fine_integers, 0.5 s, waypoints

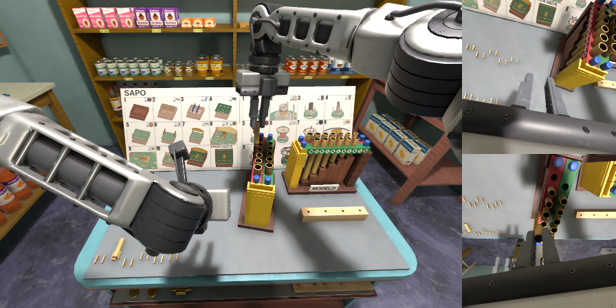R 562 -66 302, -13 3 -99, 24 -97 -6, 12. L 394 51 215, 69 -7 -72, -4 -100 6, 21. Base. Head 0 39. Camera 126 0 552, 78 0 -63, 0 -100 0
56150,-6639,30167,-30627,-3735,1996,1184,39424,5091,21545,28536,-323,11416,2084,0,0,0,0,6791

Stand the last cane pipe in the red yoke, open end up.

61108,-11629,27267,-31010,-3349,-1906,936,39101,16240,14792,30384,-120,6497,2084,-4,-1,2,0,6783
